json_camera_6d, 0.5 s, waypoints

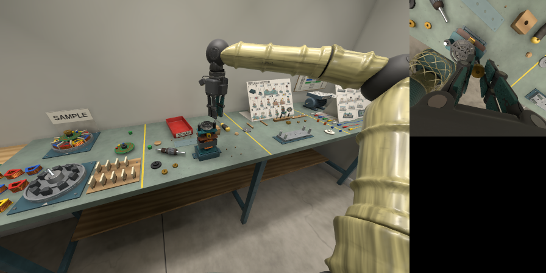R 49 -108 621, 0 84 55, 79 -34 51, 22. Base. Head -15 33. Camera 478, 0 -84 -54
{"arm": {"position": [0.049, -0.108, 0.621], "rotation": [-0.614, -0.430, 0.662, 0.789, -0.338, 0.512], "gripper": 0.022}, "base": [0.000, 0.000, 0.000], "head": [-0.270, 0.575]}

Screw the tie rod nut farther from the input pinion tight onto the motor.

{"arm": {"position": [0.047, -0.101, 0.625], "rotation": [-0.613, -0.433, 0.661, 0.790, -0.335, 0.514], "gripper": 0.000}, "base": [0.000, 0.000, 0.000], "head": [-0.272, 0.575]}
